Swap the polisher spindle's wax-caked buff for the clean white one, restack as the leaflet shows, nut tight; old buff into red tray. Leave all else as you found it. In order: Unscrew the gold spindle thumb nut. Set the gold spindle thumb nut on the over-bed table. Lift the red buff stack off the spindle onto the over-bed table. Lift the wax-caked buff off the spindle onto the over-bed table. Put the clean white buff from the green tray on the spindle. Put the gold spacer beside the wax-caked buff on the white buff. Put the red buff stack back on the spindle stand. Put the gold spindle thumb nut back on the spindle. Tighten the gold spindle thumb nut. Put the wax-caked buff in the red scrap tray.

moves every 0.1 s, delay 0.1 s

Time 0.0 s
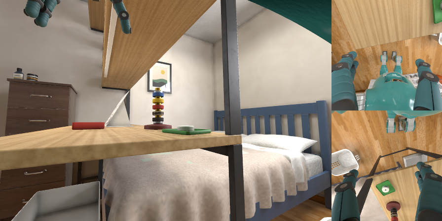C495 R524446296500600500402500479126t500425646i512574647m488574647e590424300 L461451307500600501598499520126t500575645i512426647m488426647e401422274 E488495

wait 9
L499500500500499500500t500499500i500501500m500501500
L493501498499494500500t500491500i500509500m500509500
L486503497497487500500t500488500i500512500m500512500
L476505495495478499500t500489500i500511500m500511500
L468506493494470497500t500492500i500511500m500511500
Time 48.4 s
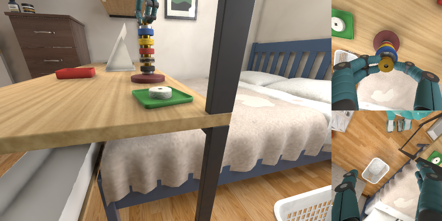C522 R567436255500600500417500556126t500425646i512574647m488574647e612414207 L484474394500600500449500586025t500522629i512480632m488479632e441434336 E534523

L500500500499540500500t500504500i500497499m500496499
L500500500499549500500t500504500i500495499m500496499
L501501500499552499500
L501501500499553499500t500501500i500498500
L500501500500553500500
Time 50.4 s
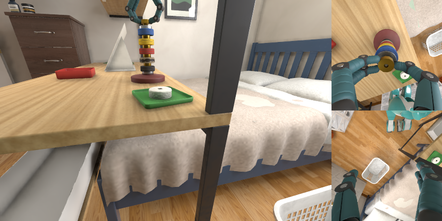C522 R567435255500600500417500556126t500425646i512574647m488574647e612414207 L484474394500600500596500471028t500523629i512478631m488478631e441437337 E534523

L500499501501456500500t500493497i500505498m500505498
L499500501501450500500t500495499i500503499m500503500
L499500500500448500500t500495499i500504499m500503500
L499500500500447500500t500494498i500505498m500504499
L499500501500447501500t500493497i500506498m500505498
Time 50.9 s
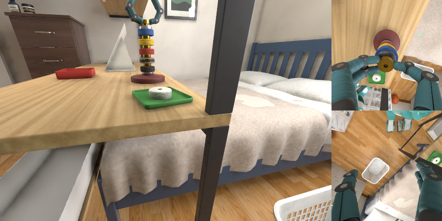C522 R567436255500600500417500556126t500425646i512574647m488574647e612414206 L484475394500600500584500554024t500521629i512479630m488479629e441437337 E534523

L499500500500447501500t500492496m500506498
L499500500501447500500i500507497m500506497e498496498
L499500500501447500500t500490496i500508497m500508497
L499499500500447500500
L499498500500449500500
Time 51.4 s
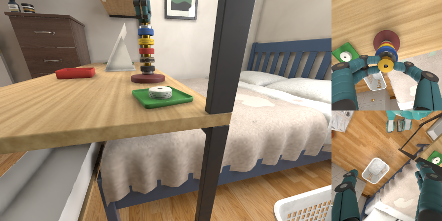C522 R567435255500600500417500556126t500425646i512574647m488574647e612414207 L484474395500600500502500600023t500520628i512480630m488479630e441435336 E534523

L499498500501455501500
L499498499501464501500
L499498499500480500500
L500499500500493499500
hold
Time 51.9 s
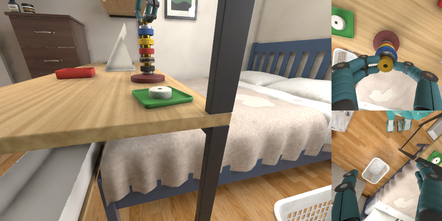C523 R566437254500600500416500555126t500425646i512574647m488574647e611415207 L480475393500600500442500581023t500520629i512480630m488479630e438436334 E534523

hold
L500494499
L498489499
L492491497
L483497494500501501500
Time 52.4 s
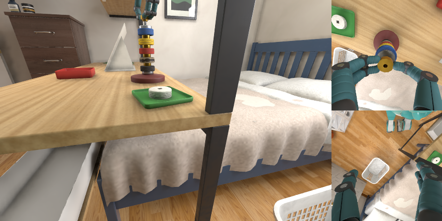C523 R566437254500600500416500555126t500425646i512574647m488574647e611415207 L480472392501600500441500581023t500519629i512480630m488479630e439435333 E534523

L472505491500506500500
L466514489499512500500
L463526489499517500500e458507488
L465535489499521500500
L469542490499522499500
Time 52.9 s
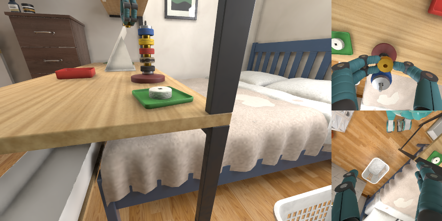C523 R566437254500600500416500555126t500425646i512574647m488574647e612415207 L464480387500600500459500591023t500519629i512480630m488479630e422437329 E534523

L473546491500522499500i500509496m500509496
L478549493500522500500
L483550494500522500500
L487551496500522500500
L490551497500520500500
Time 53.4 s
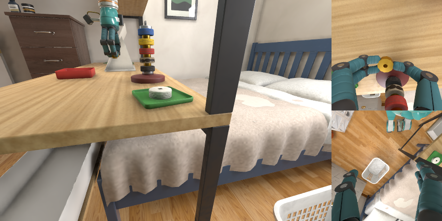C522 R567436255500600500417500556126t500425646i512574647m488574647e612414206 L455505386500600500501500600023t500519629i512480630m488479630e410443327 E534523

L494543498500514500500
L497533499500508500500
L499522500
L500513500500501499500
L501506500
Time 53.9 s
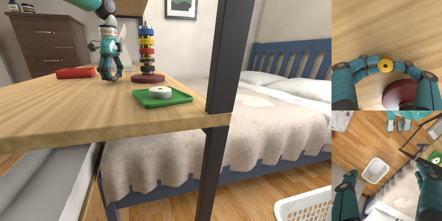C522 R567435255500600500417500556126t500425646i512574647m488574647e612414206 L453524385500600500519500598023t500519629i512480630m488479630e408447328 E534523

L500501500500500500500
L500501500
hold
Lt500494498i500507498m500507497
Lt500498499i500502499m500503499
Lt500501500i500499500m500499500
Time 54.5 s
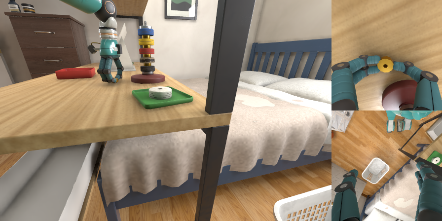C522 R567436255500600500417500556126t500425646i512574647m488574647e612414207 L453524385500600500520500598023t500520629i512480630m488479630e409447328 E534523

Lt500502500i500498500m500498500
Lt500503500i500497500m500496500
Lt500504500i500496500m500495500
Lt500509500i500492500m500492500
Lt500508501m500495501
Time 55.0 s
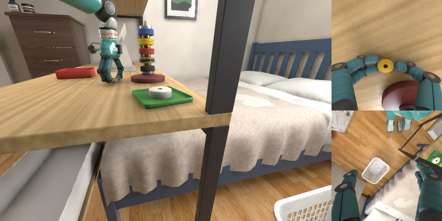C522 R567436255500600500417500556126t500425646i512574647m488574647e612414207 L453525385500600500520500598032t500524629i512476631m488475630e409447328 E534523

Li500496500
hold
Lm500499500
hold
L500498500
L500491500
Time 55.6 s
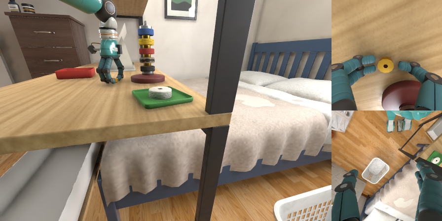C522 R567436255500600500417500556126t500425646i512574647m488574647e612414207 L453525385500600500520500598044t500531630i512470631m488470631e409447328 E534523

L501482501500500499500
L506474504499500496500
L511468508498500491500e503493500
L519463514497500485500e508492503
L525461519497500481500e512497507
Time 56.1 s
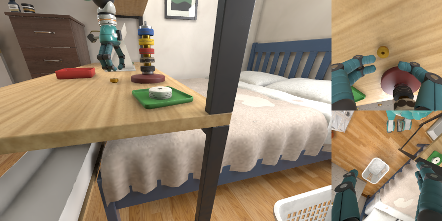C522 R567436255500600500417500556126t500425646i512574647m488574647e612414207 L456512388510600498520500598044t500531630i512470631m488470631e409445327 E534523

L527462520496500480500e517499510
L525465519496499481500
L519472515498500485500
L512482509499500490500
L506491504499500495500
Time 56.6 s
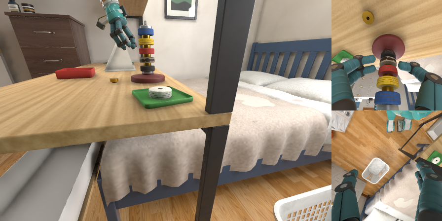C522 R567435255500600500417500556126t500425646i512574647m488574647e612414207 L469493396541591492520500598044t500531630i512470631m488470631e417444332 E534523

L502497501
hold
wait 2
Li500499500
Lt500504505i500494505m500495505
Lt500518514i500481514m500481514
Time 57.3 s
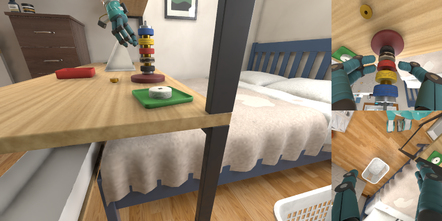C522 R567435255500600500417500556126t500425646i512574647m488574647e612414207 L470492397543590491520500598044t500532630i512470631m488470631e418444332 E534523

Lt500533516i500466516m500466516
Lt500533511i500464510m500464510
Lt500523503
Lt500514498i500489499m500489499
Lt500507498
